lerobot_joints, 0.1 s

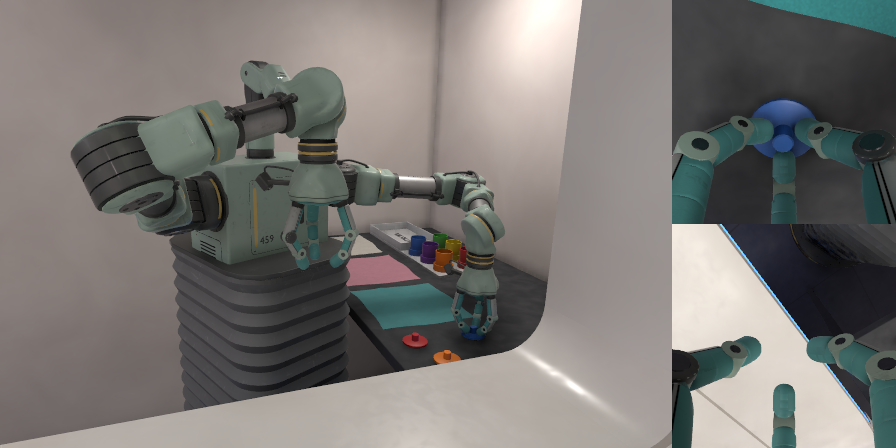R joints 111 34 -77 116 -111 131 130, 382 -131 1169, 0 0 -100, 0 100 0, 39, tips 0 -28 146, 24 14 146, -24 14 146. L joints 82 66 -92 121 -129 100 135, 400 327 905, 0 0 -100, -35 94 0, 20, tips 0 18 147, 15 -9 147, -15 -9 147. Torso joints 384. Base. Camera 919 -583 1396, -72 65 -24, 67 74 1
{"right_j1.pos": 110.8, "right_j2.pos": 34.1, "right_j3.pos": -76.8, "right_j4.pos": 115.6, "right_j5.pos": -110.6, "right_j6.pos": 130.7, "right_j7.pos": 129.5, "right_grip.pos": 28, "right_thumb_x.pos": 0.0, "right_thumb_y.pos": -27.9, "right_thumb_z.pos": 146.4, "right_index_x.pos": 23.9, "right_index_y.pos": 13.9, "right_index_z.pos": 146.1, "right_middle_x.pos": -23.9, "right_middle_y.pos": 13.9, "right_middle_z.pos": 146.1, "left_j1.pos": 81.6, "left_j2.pos": 65.7, "left_j3.pos": -92.3, "left_j4.pos": 120.7, "left_j5.pos": -129.1, "left_j6.pos": 100.0, "left_j7.pos": 135.4, "left_grip.pos": 14, "left_thumb_x.pos": 0.0, "left_thumb_y.pos": 18.2, "left_thumb_z.pos": 146.9, "left_index_x.pos": 15.2, "left_index_y.pos": -9.1, "left_index_z.pos": 147.0, "left_middle_x.pos": -15.4, "left_middle_y.pos": -8.8, "left_middle_z.pos": 147.0, "t1.pos": 383.8, "forward.pos": 0.0, "left.pos": 0.0, "turn_left.pos": 0.0}

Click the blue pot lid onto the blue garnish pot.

{"right_j1.pos": 110.8, "right_j2.pos": 34.1, "right_j3.pos": -76.8, "right_j4.pos": 115.6, "right_j5.pos": -110.6, "right_j6.pos": 130.7, "right_j7.pos": 129.5, "right_grip.pos": 28, "right_thumb_x.pos": 0.0, "right_thumb_y.pos": -28.0, "right_thumb_z.pos": 146.4, "right_index_x.pos": 24.3, "right_index_y.pos": 14.0, "right_index_z.pos": 146.2, "right_middle_x.pos": -24.3, "right_middle_y.pos": 14.0, "right_middle_z.pos": 146.2, "left_j1.pos": 81.5, "left_j2.pos": 65.6, "left_j3.pos": -92.4, "left_j4.pos": 120.7, "left_j5.pos": -129.2, "left_j6.pos": 100.0, "left_j7.pos": 135.4, "left_grip.pos": 0, "left_thumb_x.pos": 0.0, "left_thumb_y.pos": 12.1, "left_thumb_z.pos": 147.0, "left_index_x.pos": 10.2, "left_index_y.pos": -6.1, "left_index_z.pos": 147.0, "left_middle_x.pos": -10.4, "left_middle_y.pos": -5.8, "left_middle_z.pos": 147.0, "t1.pos": 383.7, "forward.pos": 0.0, "left.pos": 0.0, "turn_left.pos": 0.0}
